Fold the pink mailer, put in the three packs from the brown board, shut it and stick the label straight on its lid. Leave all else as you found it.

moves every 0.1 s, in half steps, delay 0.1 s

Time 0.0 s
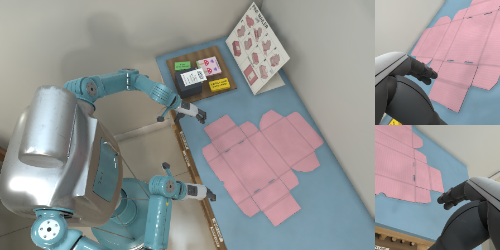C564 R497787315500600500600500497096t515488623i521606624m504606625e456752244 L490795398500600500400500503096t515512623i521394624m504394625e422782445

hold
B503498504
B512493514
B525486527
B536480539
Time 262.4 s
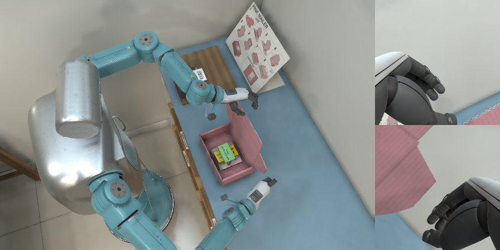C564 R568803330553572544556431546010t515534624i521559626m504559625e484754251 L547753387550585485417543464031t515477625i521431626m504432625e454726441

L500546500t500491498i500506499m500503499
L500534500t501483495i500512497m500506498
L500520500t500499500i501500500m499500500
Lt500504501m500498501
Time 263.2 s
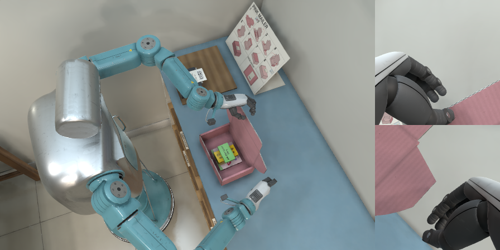C564 R568803330553572544556431546010t515534624i521559626m504559625e484754251 L547762387550585485417543464020t515471624i521436625m504435625e454731441

Lt500495500i500504500m500505500
Li500504500m500505500
Lt500497500i500504500m500505500
Lt499496500i500504500m500505500
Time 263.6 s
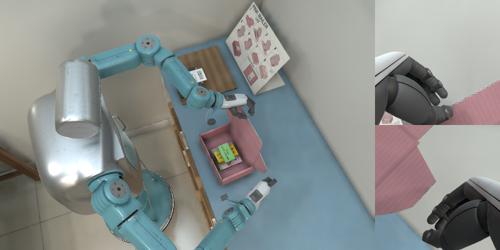C564 R568803330553572544556431546010t515534624i521559626m504559625e484754251 L547762387550585485417543464010t516466624i521441625m504441625e454731441

Lt499496500i500505500m500505500
Lt500496500i500505500m500505500
Lt500496500i500505500m500505500
Lt500495500i500505500m500503500
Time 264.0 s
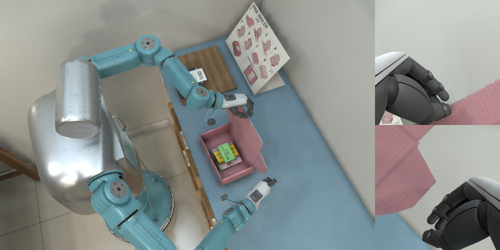C564 R568803330553572544556431546010t515534624i521559626m504559625e484754251 L547762387550585485417543464000t515462624i522446625m504447626e454731441

Lt500497500i500502500m500501500
Lt501494498i499504498m500502499
Lt501493497i499505498m500505498
Lt501493497i499505498
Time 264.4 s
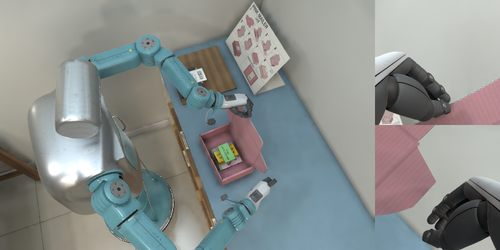C564 R568803330553572544556431546010t515534624i521559626m504559625e484754251 L547762387550585485417543464000t515459624i521449625m504449626e454731441

L498502500
L485502493
L470504487
L462504484e496498510
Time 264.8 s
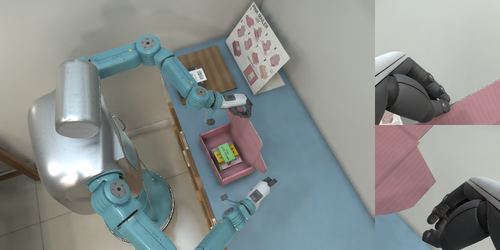C564 R568803330553572544556431546010t515534624i521559626m504559625e484754251 L545762386551585485417543464000t515458624i521449625m504451625e454731442

L458506483500500498500e496498510
L457510481501500496500e497502508
L457516481503500494500
L455528480506500489500
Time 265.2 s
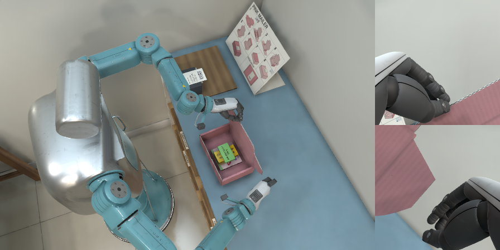C564 R568803330553572544556431546010t515534624i521559626m504559625e484754251 L536763382553584485418545464000t515458624i521449625m504451625e453731444

L455544480509500481500
L462564484512500476500
L472584487515500470500t500495499e503558480
L487592494515498468500t500494499i499507498e502564476
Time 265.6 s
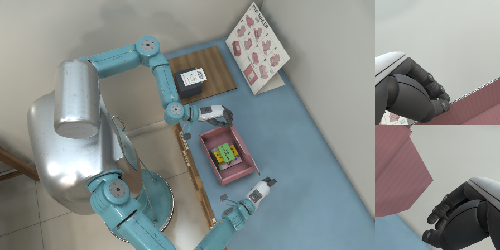C564 R567802329554572544556431546010t515534624i521559626m504559625e484754251 L527770378566575491427560468000t516457623i521448626m504449626e453740443

L494580497513500470500t501492498e500560474
L500562498510500475500t501494498i500505498e500548476
L506538501507500481500t501492497i500505498
L500490500503500492500t501493498
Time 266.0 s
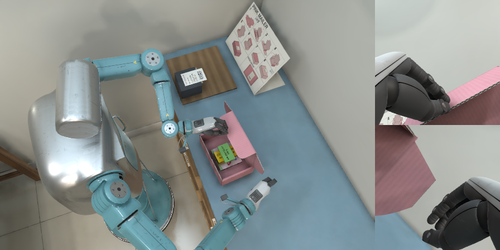C564 R568803330553572544556431546010t515534624i521559626m504559625e484754251 L526784378580560497441577474000t514459624i521450625m504450626e453749438

L484448497499500504500i499504499e502468514
L457448501e498466522
L437476514e492484525
L451510551504496503500i500505498e478498547
